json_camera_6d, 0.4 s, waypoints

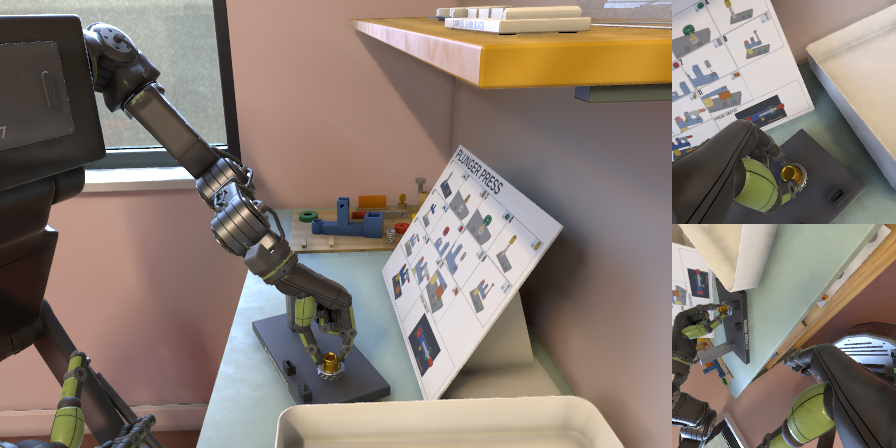R -259 197 613, 5 -52 85, 47 77 44, 96, tips 15 -12 123, 21 106 124, 4 106 125, -13 107 122, -28 104 102. L -10 187 761, 8 99 15, -98 10 -14, 7, tips 14 -33 124, 15 -63 125, 7 -45 63, -10 -43 56, -22 -42 51. Base. Camera 504, -3 -93 -37
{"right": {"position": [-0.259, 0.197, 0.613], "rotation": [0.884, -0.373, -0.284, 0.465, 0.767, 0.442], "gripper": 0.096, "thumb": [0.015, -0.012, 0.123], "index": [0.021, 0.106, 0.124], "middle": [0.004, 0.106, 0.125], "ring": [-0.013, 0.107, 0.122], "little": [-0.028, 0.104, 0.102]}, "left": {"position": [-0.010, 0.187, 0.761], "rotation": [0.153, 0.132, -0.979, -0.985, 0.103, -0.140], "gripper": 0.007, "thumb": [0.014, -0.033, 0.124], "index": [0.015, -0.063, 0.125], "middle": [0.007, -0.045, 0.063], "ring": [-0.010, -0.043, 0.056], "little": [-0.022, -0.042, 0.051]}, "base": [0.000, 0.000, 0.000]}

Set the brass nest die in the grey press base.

{"right": {"position": [-0.258, 0.197, 0.613], "rotation": [0.880, -0.380, -0.285, 0.473, 0.766, 0.437], "gripper": 0.096, "thumb": [0.015, -0.012, 0.123], "index": [0.021, 0.106, 0.124], "middle": [0.004, 0.106, 0.125], "ring": [-0.013, 0.107, 0.122], "little": [-0.028, 0.104, 0.102]}, "left": {"position": [-0.009, 0.187, 0.761], "rotation": [0.153, 0.131, -0.979, -0.985, 0.103, -0.140], "gripper": 0.010, "thumb": [0.014, -0.030, 0.124], "index": [0.015, -0.067, 0.125], "middle": [0.007, -0.045, 0.063], "ring": [-0.010, -0.044, 0.056], "little": [-0.021, -0.041, 0.051]}, "base": [0.000, 0.000, -0.001]}
